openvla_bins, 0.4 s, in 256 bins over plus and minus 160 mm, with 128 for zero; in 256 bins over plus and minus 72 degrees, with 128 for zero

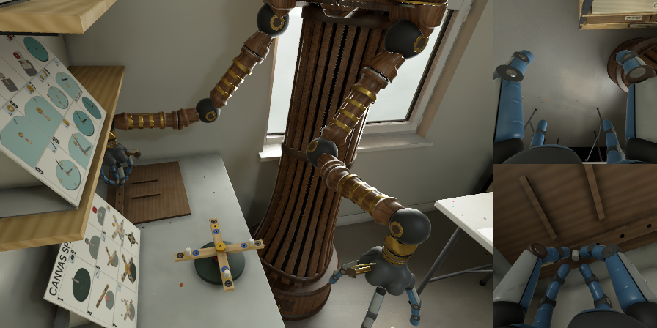R -574 70 1289, -6 83 55, -75 32 -58, 34, tips 0 -27 179, 27 0 179, 0 27 179, -27 0 179. L 351 377 806, -7 83 55, -86 -33 40, 195, tips 0 110 179, 110 0 179, 0 -110 179, -110 0 179. Base. Camera 869, 7 -83 -55

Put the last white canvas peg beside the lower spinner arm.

127 139 135 128 128 128 45 128 128 128 128 128 128 128 128 128 128 128 128 128 128 128 128 128 128 255 128 128 128 128 128 128 128 128 128 128 128 128 128 128 128
